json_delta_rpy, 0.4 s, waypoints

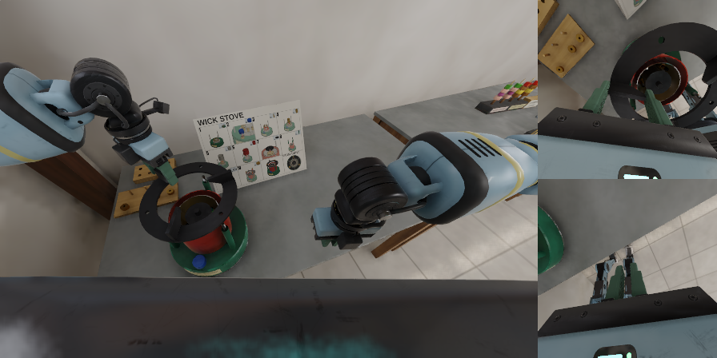R 295 -141 202, 2 1 -100, 6 -100 -1, 12. L 429 265 284, 1 0 -100, -52 -85 0, 60. Base. Camera 136 1 619, 64 0 -77, 1 -100 0

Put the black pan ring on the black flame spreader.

{"right": {"position": {"x": 0.1, "y": 0.3, "z": 0.2}, "rotation": {"roll": 0.4, "pitch": 0.2, "yaw": -0.2}}, "left": {"position": {"x": -10.0, "y": -0.1, "z": -18.0}, "rotation": {"roll": -0.5, "pitch": 0.5, "yaw": -0.4}, "grip": 0.42}, "base": {"forward": -0.5, "left": -0.2, "turn_left": 0.0}}
